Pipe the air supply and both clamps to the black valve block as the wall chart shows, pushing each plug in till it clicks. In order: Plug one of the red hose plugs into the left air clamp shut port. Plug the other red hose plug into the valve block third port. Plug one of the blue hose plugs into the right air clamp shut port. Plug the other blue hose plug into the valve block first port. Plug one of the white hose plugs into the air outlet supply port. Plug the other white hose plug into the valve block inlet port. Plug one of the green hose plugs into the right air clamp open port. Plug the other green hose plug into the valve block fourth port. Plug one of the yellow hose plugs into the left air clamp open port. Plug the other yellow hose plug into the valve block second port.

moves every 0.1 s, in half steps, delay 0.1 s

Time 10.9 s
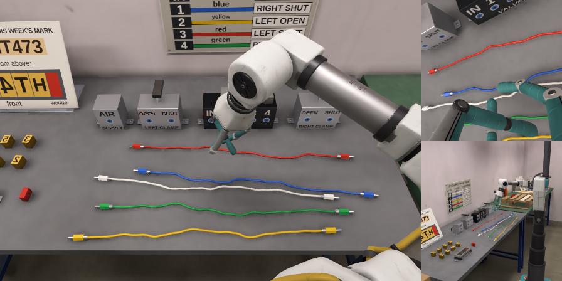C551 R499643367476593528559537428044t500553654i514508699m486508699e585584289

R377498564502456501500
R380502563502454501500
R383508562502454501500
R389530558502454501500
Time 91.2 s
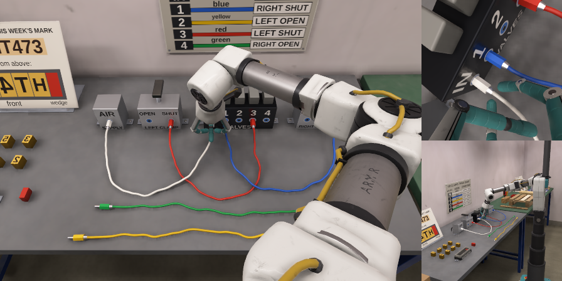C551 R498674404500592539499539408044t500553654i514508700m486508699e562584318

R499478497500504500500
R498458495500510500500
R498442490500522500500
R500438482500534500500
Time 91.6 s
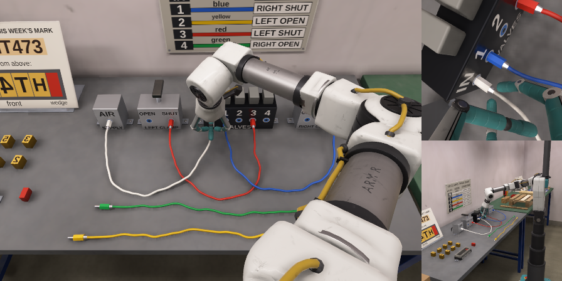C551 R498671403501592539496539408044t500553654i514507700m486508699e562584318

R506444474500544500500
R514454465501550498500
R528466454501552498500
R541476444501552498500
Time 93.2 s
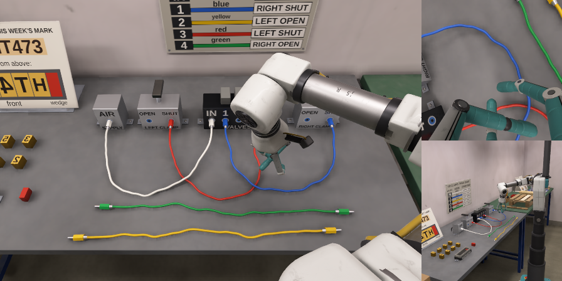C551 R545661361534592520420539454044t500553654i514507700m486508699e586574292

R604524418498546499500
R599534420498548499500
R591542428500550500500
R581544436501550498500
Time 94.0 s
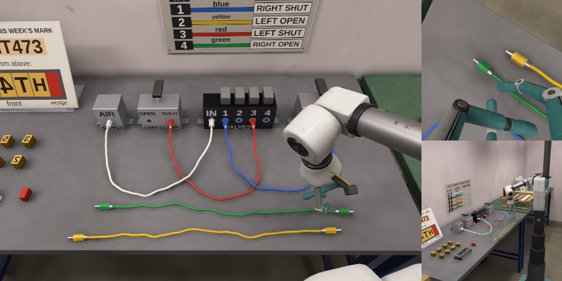C551 R572671339539592502408539495044t500553654i514507700m486508699e594568274

R510502489500510500500
hold
hold
hold
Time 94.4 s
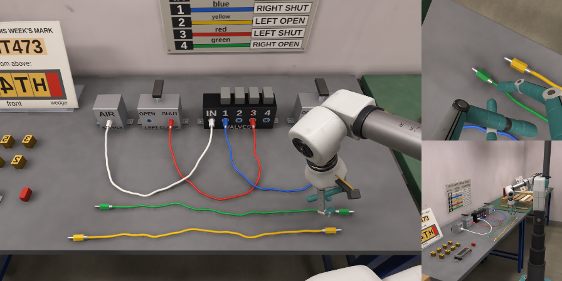C551 R575673337539592499408539503044t500553654i514507700m486508699e595568273

R508518497
R520538496
R526552497
R528550497500502500500
R524540496
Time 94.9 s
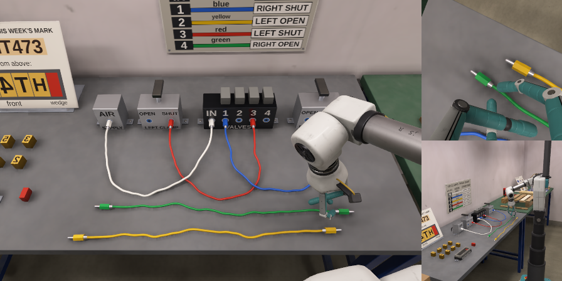C551 R577678337539592499408539503044t500553654i514507700m486508699e594569273

R520528496
R515516496
R508508497
Ri500501500m501500501
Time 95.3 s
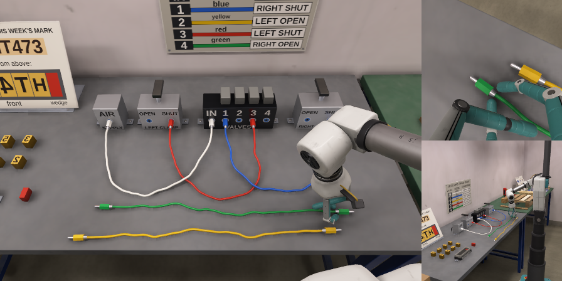C551 R581683337539592498408539504044t500553654i514507700m486508699e594570274

R504502497i500502501
Ri501503501m500501502
Ri501504501m499502502
Ri501505502m498503503
Ri502505502m497504502
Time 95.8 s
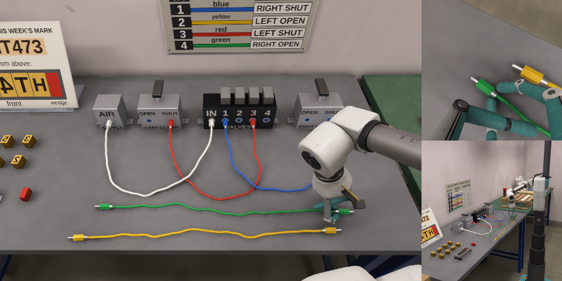C551 R581683337539592498408539504042t500553654i513507699m488507699e594570274

Ri483493496m517492495
Ri483492496m518491495
Ri487494497m514493496
Ri490501499m513499497
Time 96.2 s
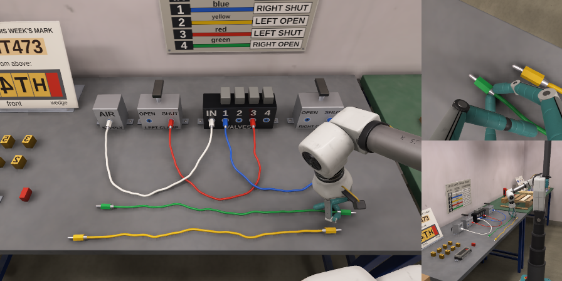C551 R582684337539592498408539504034t500553654i509502699m492501699e594570274

Ri491503499
hold
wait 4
R499478497501496498500
R498456499501492498500
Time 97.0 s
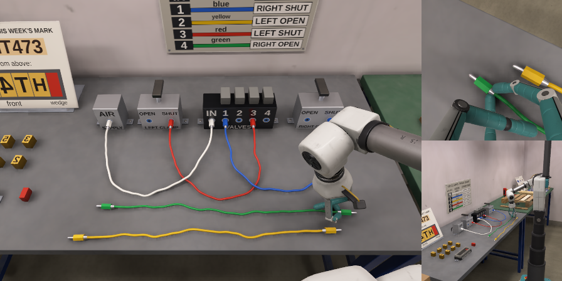C551 R582684337539592498408539504034t500553654i509503700m492502700e594570274

R498432510500478500500
R497424521500464500500i490499497m513495496
R497428534500454500500m514494495
R497440545500450500500m515494495
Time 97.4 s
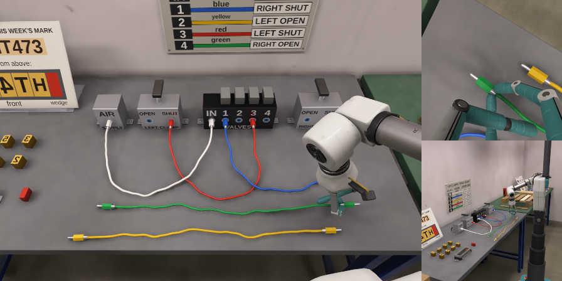C551 R582676338539592502408539495035t500553654i510505701m493503700e596567270

R497456554500448500500i489500497
R497470563500448500500m514496496
R499482568501448498500i488499496
R498490574501448498500
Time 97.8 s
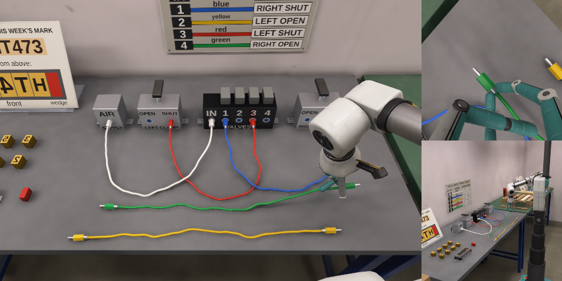C551 R582668348537592513413539469034t500553654i511505701m494501700e596564268

R499494579503448499500
R500496581502448501500
R500498581502448501500
R500498581500448500500
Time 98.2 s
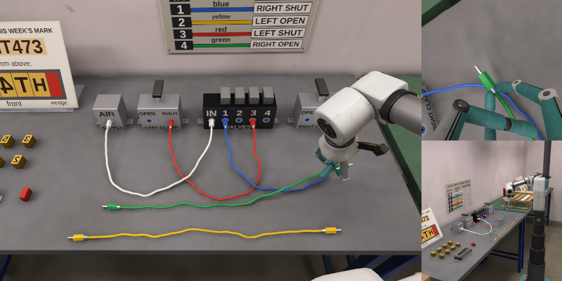C551 R581667361532592523426539446034t500553654i511505701m495500701e595566271

R499496583501448498500
R500496581503448499500e491510529
R494500579503448499500e488508534
R488504574502448501500e487514532
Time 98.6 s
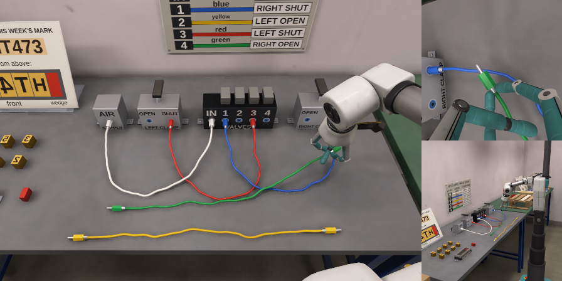C551 R581668377523592531447539425034t500553654i511506701m495500700e594568275

R479512569502448501500e485518537
R472522564502448501500
R469526556503448499500
R470528550503448499500
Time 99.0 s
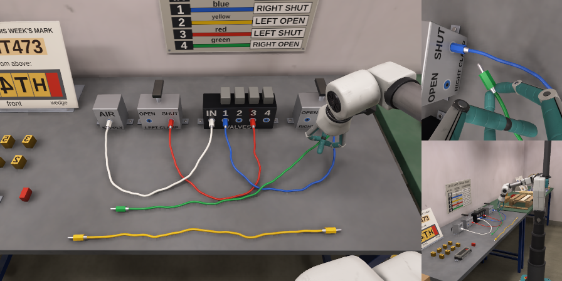C551 R577670389512592537470539413034t500553654i511506701m495499700e592570281

R474524536503454499500
R483516527502460501500
R487508518502470501500
R492504512500480500500
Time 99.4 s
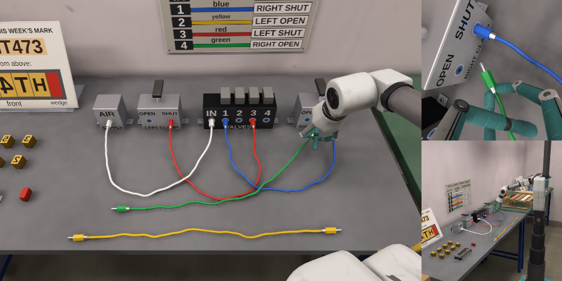C551 R574674395504592539491539408034t500553654i511506701m495499700e589574285

hold
hold
R496496498502498501500
hold
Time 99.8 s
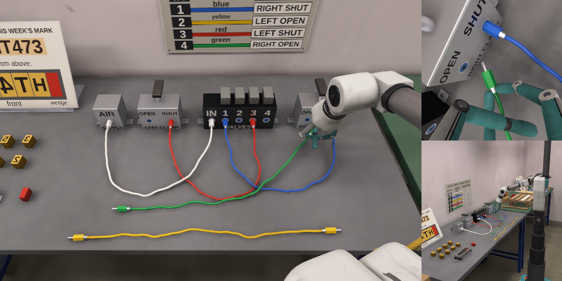C551 R573675397500592539499539408034t500553654i510507701m495498700e589575286

hold
hold
R498498481
R497500463
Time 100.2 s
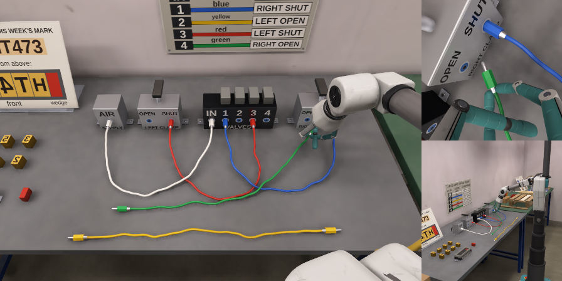C551 R573675397500592540499540408034t500553654i510507701m495498700e589575286

R498506442
R498512428
R497522430
R497528441
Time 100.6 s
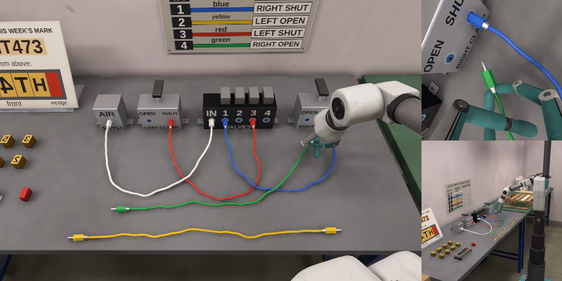C551 R573676390500592540499540408034t500553654i510507701m496498700e591573281

R496528461
R496522476
R496512485498500499500
hold
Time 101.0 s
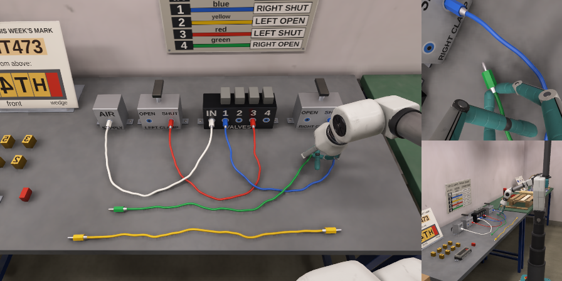C551 R572681382500592540499540408034t500553654i510507701m496498700e593572277

hold
R497498496
hold
hold
Ri504502500m488507500
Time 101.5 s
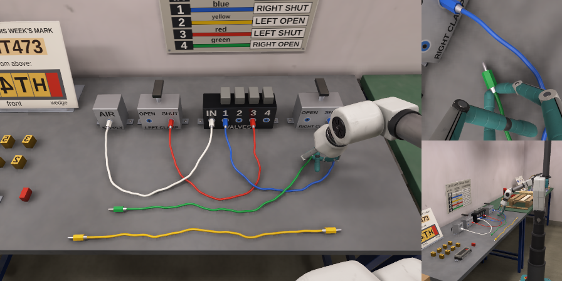C551 R573682381500592539499539408034t500553654i510507701m496498700e593572277

Ri505503500m490506499
Ri507503500m491505498
Ri503501500m495503500
Ri499499499m499503501
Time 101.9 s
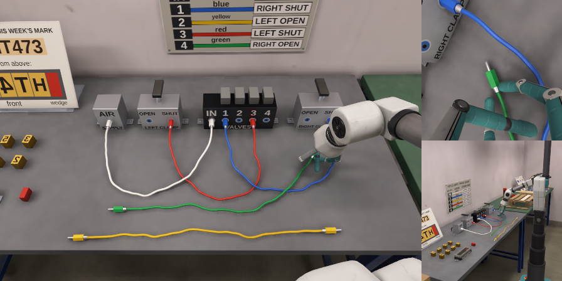C551 R573682381500592539499539408044t500553654i515510701m486504699e593572277

Ri497498499m501502501
Rm502501500
Rm502501500
Rm501501500
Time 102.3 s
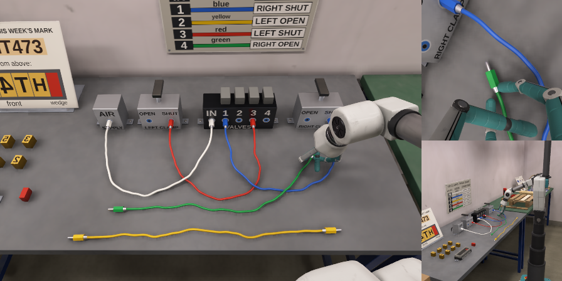C551 R573682381500592539499539408043t500553654i514508700m487507700e593572277

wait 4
R496496498
hold
hold
R496476498500504500500
R495456496500510500500
R492442494500522500500
R488440492500534500500
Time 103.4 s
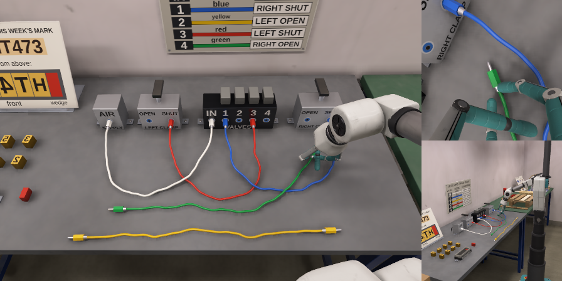C551 R572679382501592539497539408043t500553654i514508700m487508700e593571277

R488454492500542500500
R486470493501546498500
R486486491501546498500
R485492491501546498500
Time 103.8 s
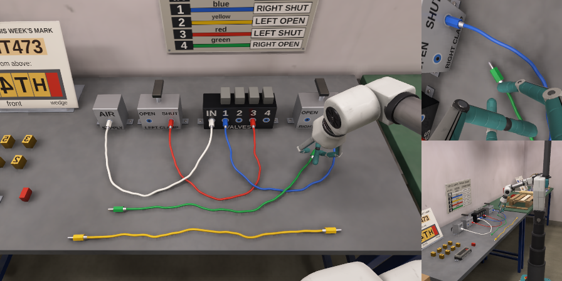C551 R571672381509592538479539410043t500553654i514508700m487508700e594569276

R485494491500546500500
R485496491500548500500
R485500491500548500500
R486502493500546500500
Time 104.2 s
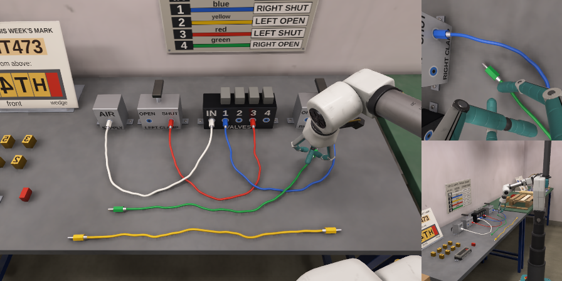C551 R570671379518592535457539419043t500553654i514508700m487508700e592571279

R489504495500540500500
R491502496498534499500
R494502495498526499500
R495500497501518498500
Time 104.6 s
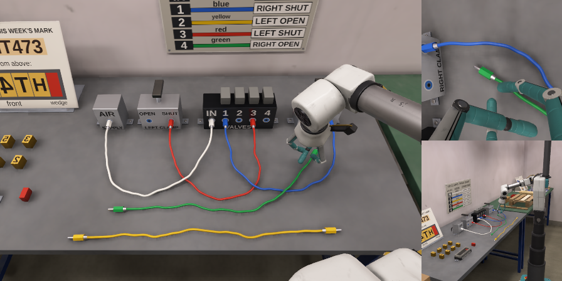C551 R569672378525592530441539430043t500553654i514508700m487508700e590573284

R497498496501510498500
Re497498505
R497496496500502500500
hold
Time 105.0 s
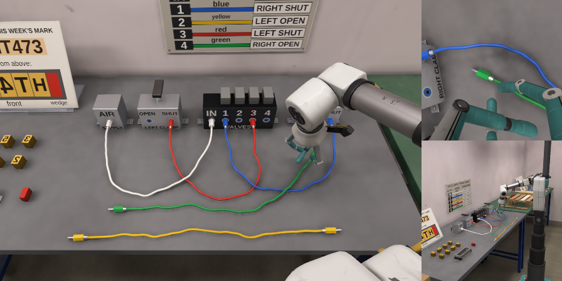C551 R569673378528592527434539436043t500553654i514508700m487508700e589574285

hold
hold
R504502497500490500500
R509506495500482500500
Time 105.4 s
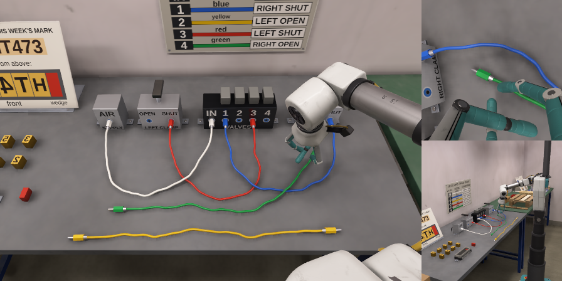C551 R569673378528592527434539436043t500553654i514508700m487508700e589573286

R513508491500474500500
R515510492500472500500
R513518500500478500500
R512528508
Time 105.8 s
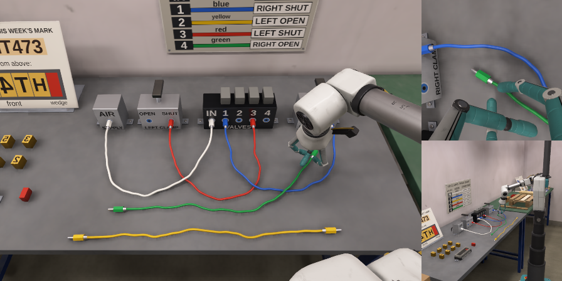C551 R570674377525592530441539429043t500553654i514508700m487508700e591572283

R511540514
R512544517
R512538517
R511526514
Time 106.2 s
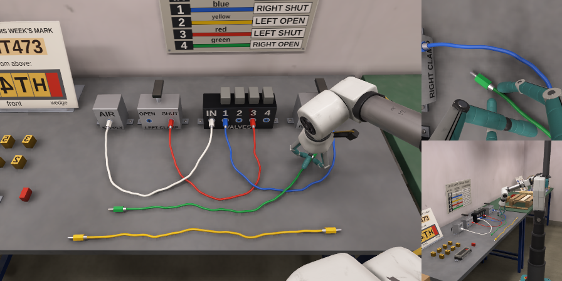C551 R573681380523592531445539426043t500553654i514508700m487508700e590574284

R508514511
R504508506
hold
Rm499501500
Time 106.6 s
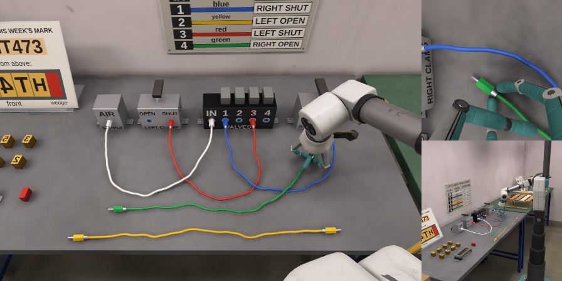C551 R574683382523592531445539426042t500553654i513507699m487507699e589576286

Ri502501500
Ri502502501m497502501
Ri503503501
Ri503504502m495503503
Ri495499502m504498503
Ri484493497m514492498
Rm513493497
